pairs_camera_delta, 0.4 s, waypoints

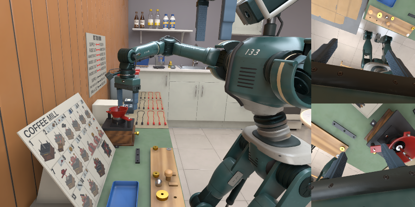R -122 6 921, -3 96 26, -79 -18 58, 78. L 112 -140 429, -3 96 26, -16 -27 95, 110. Base. Camera 1224, 3 -96 -26

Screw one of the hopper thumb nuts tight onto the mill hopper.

R: position x=+35 y=+50 z=-52 rotation rx=+0.3 ry=-15.5 rz=-4.0 grip=-12 | L: position x=+0 y=+0 z=+0
